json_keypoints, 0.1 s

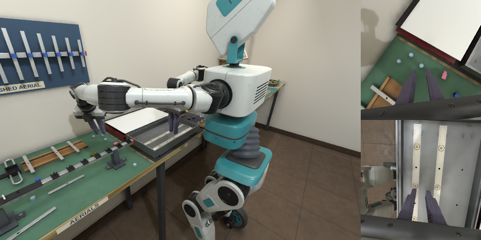R 305 131 855, 0 0 -100, 99 -11 0, 26. L 558 416 871, 24 -29 -93, -77 -64 0, 26. Base. Camera -232 754 1306, 56 -71 -42, -78 -63 3
{"right": {"points": [304.9, 130.4, 974.9, 282.5, 133.3, 854.9, 327.8, 128.4, 855.0]}, "left": {"points": [528.6, 450.5, 982.5, 540.2, 401.5, 871.3, 575.3, 430.5, 871.5]}, "base": [0.0, 0.0, 0.000]}

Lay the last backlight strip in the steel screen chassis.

{"right": {"points": [330.9, 106.7, 981.7, 309.1, 112.9, 861.7, 353.1, 101.1, 861.7]}, "left": {"points": [528.5, 450.1, 982.7, 540.1, 401.2, 871.4, 575.2, 430.3, 871.6]}}
